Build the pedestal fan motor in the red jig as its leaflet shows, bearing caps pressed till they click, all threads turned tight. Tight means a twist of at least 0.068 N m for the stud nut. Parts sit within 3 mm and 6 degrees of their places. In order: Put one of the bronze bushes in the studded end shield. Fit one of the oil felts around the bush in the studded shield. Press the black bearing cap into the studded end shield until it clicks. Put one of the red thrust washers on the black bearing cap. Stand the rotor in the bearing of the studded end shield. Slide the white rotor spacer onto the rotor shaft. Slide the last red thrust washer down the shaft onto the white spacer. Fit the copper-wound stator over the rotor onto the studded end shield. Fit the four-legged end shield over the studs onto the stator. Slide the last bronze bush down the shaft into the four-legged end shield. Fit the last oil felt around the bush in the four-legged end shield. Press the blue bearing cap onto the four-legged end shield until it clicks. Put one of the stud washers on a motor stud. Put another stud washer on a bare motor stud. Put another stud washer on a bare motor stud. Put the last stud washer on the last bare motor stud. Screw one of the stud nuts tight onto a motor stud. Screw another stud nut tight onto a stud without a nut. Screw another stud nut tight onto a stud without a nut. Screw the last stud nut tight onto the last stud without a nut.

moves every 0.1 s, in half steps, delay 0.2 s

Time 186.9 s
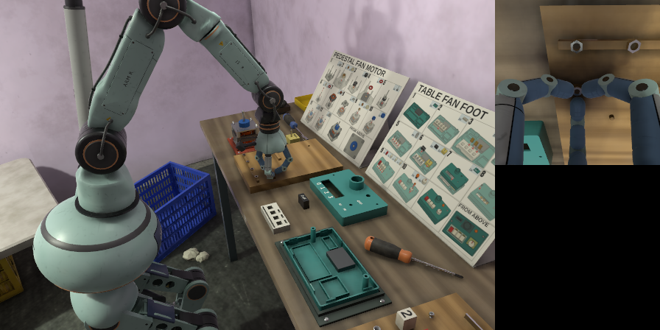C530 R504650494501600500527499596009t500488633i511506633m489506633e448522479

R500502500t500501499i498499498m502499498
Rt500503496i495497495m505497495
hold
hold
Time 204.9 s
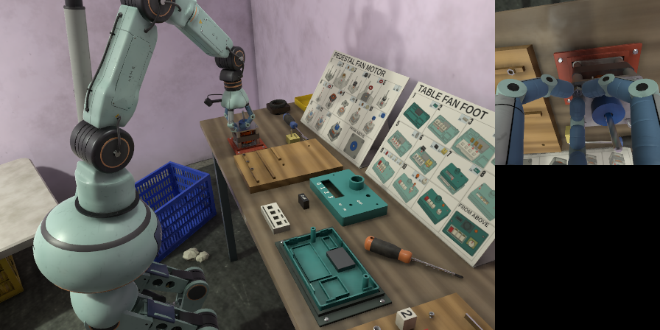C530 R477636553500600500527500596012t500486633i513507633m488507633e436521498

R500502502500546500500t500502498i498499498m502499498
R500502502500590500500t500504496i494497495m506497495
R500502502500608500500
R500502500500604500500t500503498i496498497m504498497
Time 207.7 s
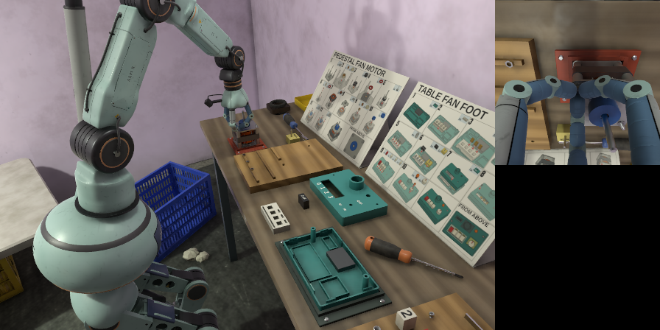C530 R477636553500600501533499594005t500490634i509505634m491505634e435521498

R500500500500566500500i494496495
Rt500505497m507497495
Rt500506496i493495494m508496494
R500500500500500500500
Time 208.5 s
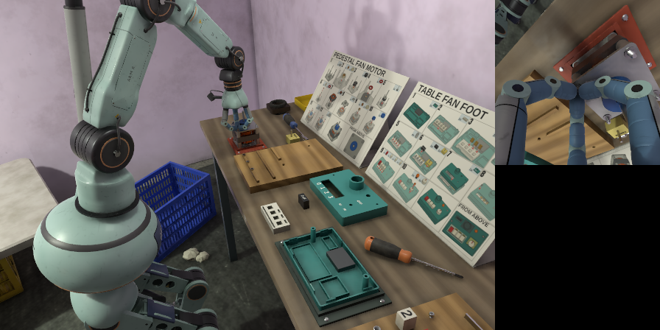C530 R477636553500600501581500559004t500490633i509506633m491505633e435521498

R502502500500450500500t500497500i503502500m497502500
R500502502500412500500t500497500
R500500502500394500500
R500500500500398500500t500505500i496497500m505497500
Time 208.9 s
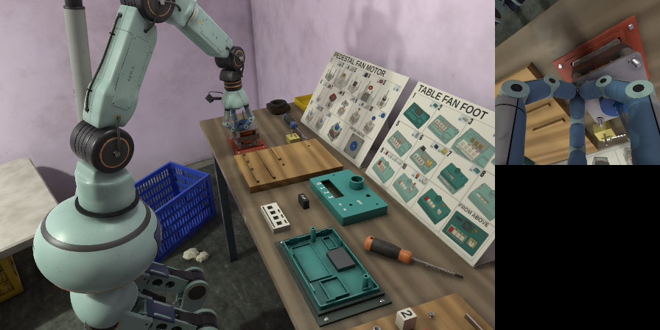C530 R477636553500600501562500578008t500488633i510507633m490506633e436521498

R500500498500438500500i496497500m505497500
R500500500500490500500t500503500i496497500m505497500
R500502502500548500500t500502498i498498498m503499497
R500502502500590500500t500504496i495497495m505497495
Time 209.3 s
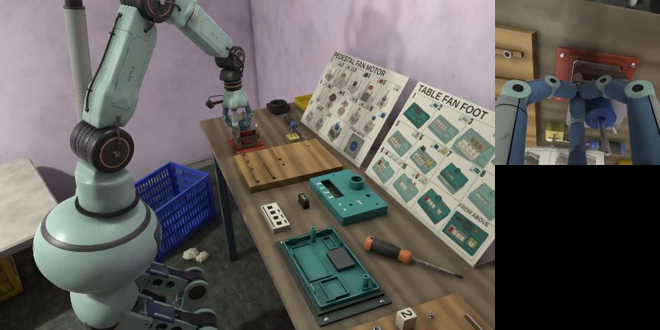C530 R477636553500600501511499599005t500490634i510506634m491505634e435521498

R500502500500606500500
R500502500500604500500t500504497i496498497m504498497
R500502500500562500500t500501500i499499500m502500500
R500500500500510500500t500499501i502500501m499501501
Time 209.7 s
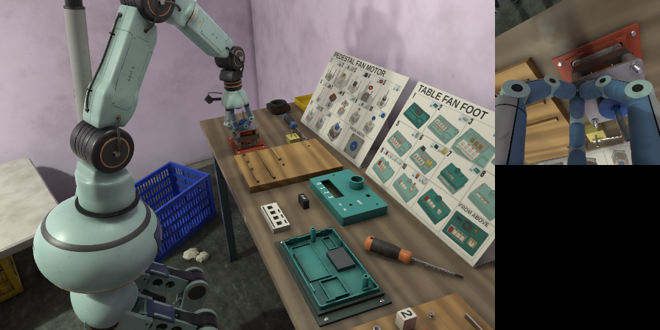C530 R477636553500600501574499567005t500489633i509506633m491504633e435521498

R500500502500452502500t500496501i504501501m497502501
R500502502500410502500t500496500m497502500
R500502500500394500500
R500500498500400500500t500507499i494497499m506497499
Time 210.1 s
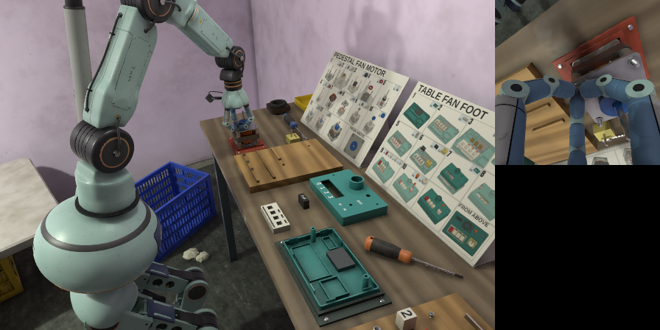C530 R477636553499600500553500585010t500486634i512506634m489506634e436521498

R500500500500440500500t500506499i494497499m506497499
R500500500500490500500t500506499i494497499
R500502500500546500500t500502498i497498497m503499497
R500502500500590500500t500504496i494497495m506497495
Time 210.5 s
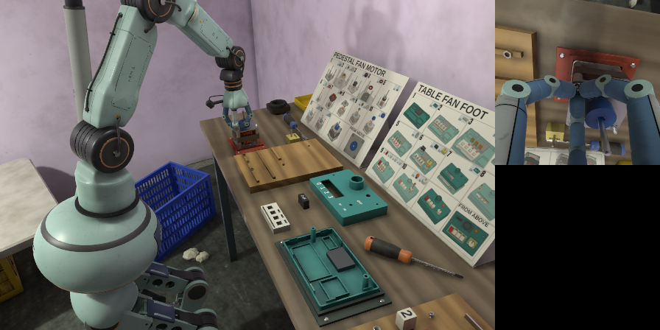C530 R477636553500600500511500599005t500489634i510505634m491505634e436521498

R500502500500608500500m505497495
R500502500500602500500t500503498i495498497m504498497
R500502502500560500500t500501499i498499499m501499499
R500502502500510500500t500499500i501501500m499501500
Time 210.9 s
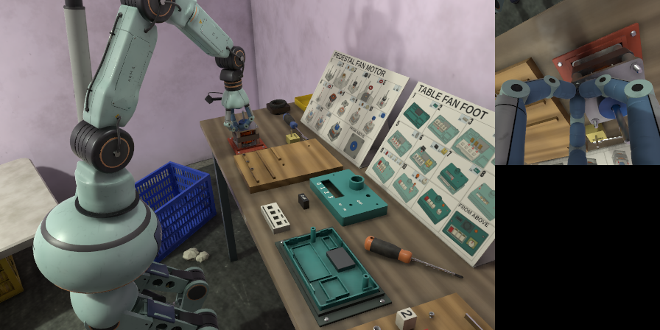C530 R477636553500600501568500573006t500489633i510505633m491505633e436521498

R500502502500454500500t500497500i503502500m497502500
R500500500500410500500t500497500
R500500500500392500500
R500500500500398500500t500506499i495497499m505497499
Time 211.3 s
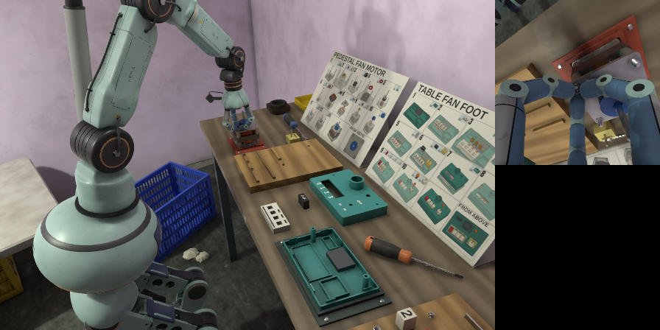C530 R477636553500600501562500578009t500487633i511506633m490506633e436521498

R500500500500438500500t500506499
R500500500500488500500
R500500500500546500500t500501498i498499498m502499498
R500502500500590500500t500504497i494497496m505497496
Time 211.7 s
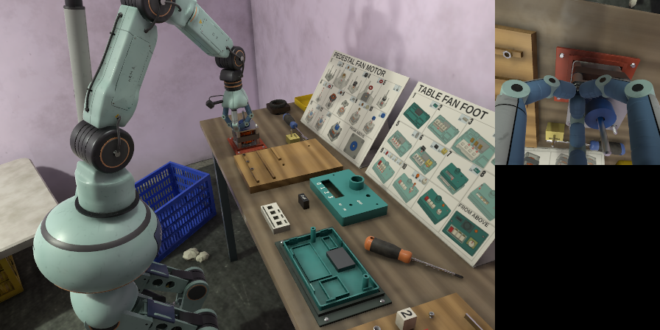C530 R477636553500600500511500599005t500489633i510505634m491505634e436521498

R500502500500608500500
R500500500500602500500i495498497m504497497
R500502500500560500500t500501499i499499499m501499499
R500502500500510500500t500499500i501501500m499501500
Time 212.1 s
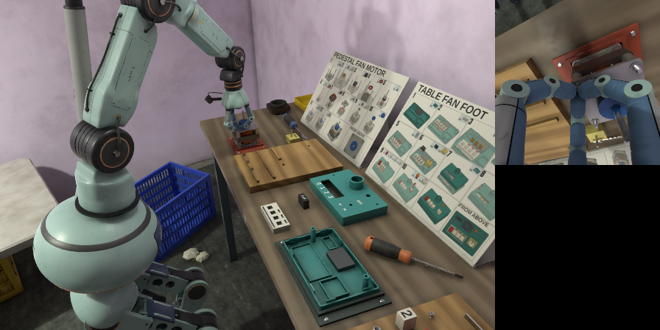C530 R477636553500600501574500567004t500489633i509505633m492505633e436521498

R500502500500454500500t500497500i503502500m497501500
R500500500500412500500
R500500500500392500500
R500500502500396500500t500505500i495498500m504497500
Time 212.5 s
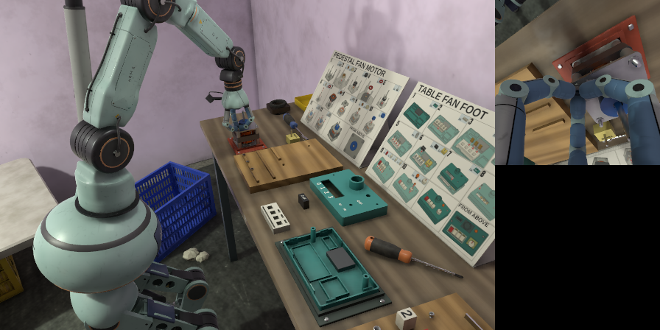C530 R477637553500600501562500578008t500488633i511506633m490506633e436521498

R500500502500440500500i495498500
R500500500500492500500t500505500i495498500
R500502500500548500500t500502498i498499498m502499498
R500502500500590500500t500504496i495497495m505497495
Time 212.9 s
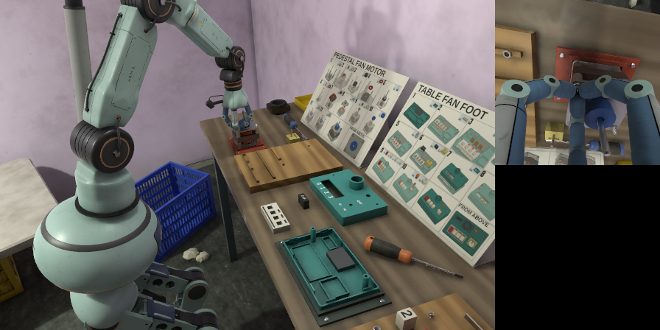C530 R477636553500600500509500600005t500489634i509505634m491505634e436521498

R500502500500608500500
R500502500498602500500t500503498i496498497m504498497
R500500500500562500500t500501500i499499500m502499500
R500500500500510500500t500499501i501500501m499501501
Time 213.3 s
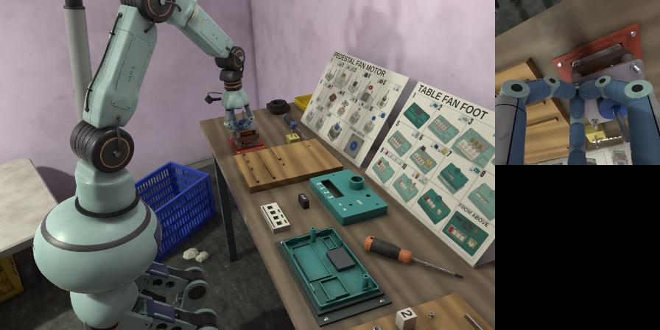C530 R477636553500600500574500567005t500489633i509506633m491505633e436521498

R500502500500454500500t500496500i503502500m497502500
R500502500500410500500t500496500i503502500
R500500500500392500500
R500500500500400500500t500506500i496497500m505498500
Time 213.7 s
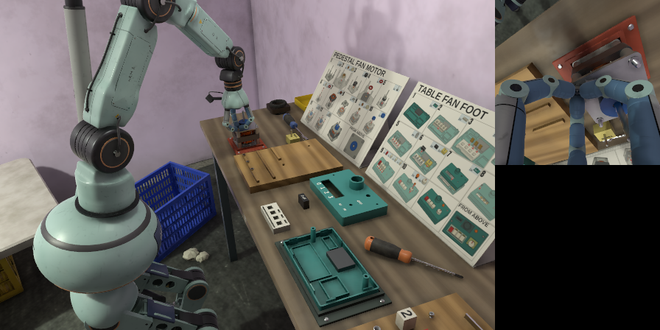C530 R477637553500600500553500585010t500486633i511507633m489506633e436521498

R500500500500440500500t500506499
R500500500500490500500t500506499
R500500500500546500500t500502498i497498497m503498497
R500502500500590500500t500504497i494496495m506497495
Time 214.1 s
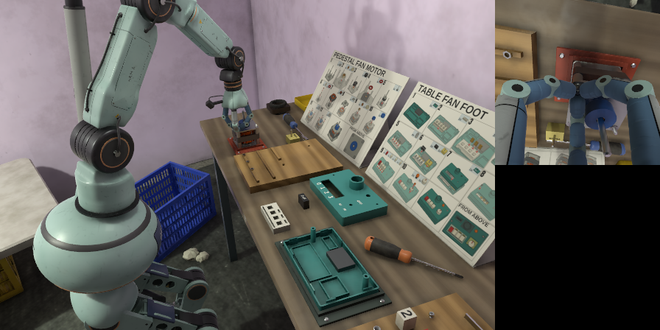C530 R477636553500600500511500599006t500489634i510506634m491505634e436521498

R500502500500610500500m505497495
R500502500500604500500t500503498i495498497m504497497
R500502502500562500500t500501499i498499499m501499499
R500502502500510500500t500499500i501501500m499501500
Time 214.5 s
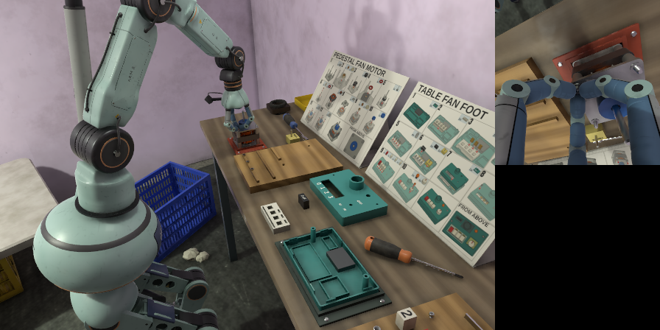C530 R477636552500600500574500567006t500489633i510506634m491505633e436521498

R500502500500454500500t500497500i503502500m497502500
R500502500500410500500t500497500
R500500500500392500500
R500498500500398500500t500506499i495497499m505497499
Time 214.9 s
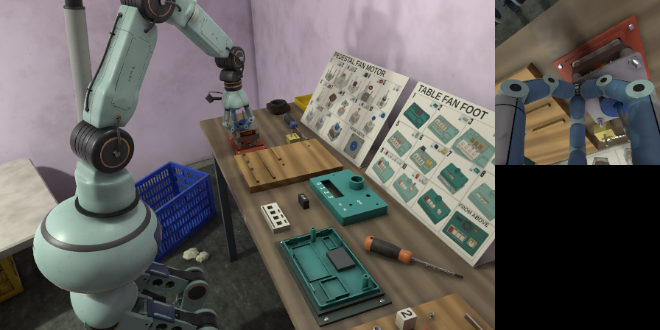C530 R477637553500600500554500584010t500487633i512507633m489506633e436521498

R500500500500442500500t500506499
R500500500500490500500
R500500502500546500500t500501499i498498498m502499498
R500502502500590500500t500504497i495497495m505497495
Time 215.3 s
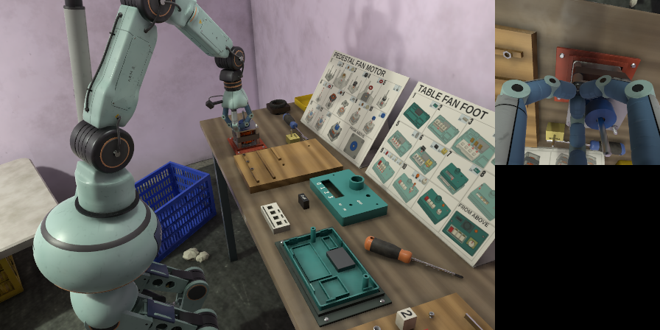C530 R477636553500600500511500599006t500489633i510506634m491505634e436521498

R500502500500608500500
R500502500500604500500t500505497i494497496m506496496
R500500500500564500500t500506497i493497496m506495496
hold
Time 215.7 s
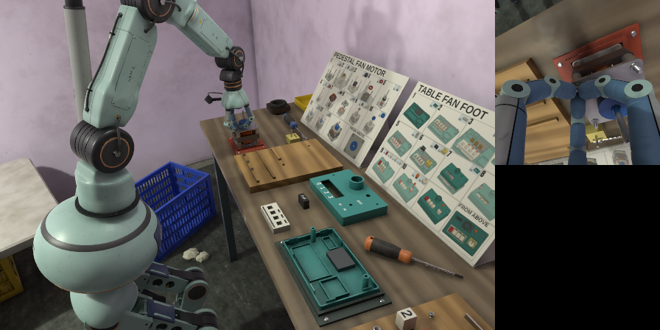C530 R477636553500600500568500574004t500490633i509505632m492506632e436521498

Rt500507495i492496494m507494494
R500502500500500500500
Rt500508495i490495493m509493493
Rt500506496i492496495m507494495
R500502502500496500500t500502498i497499498m502498498
R500502502500486500500t500499500i501501500m499501500
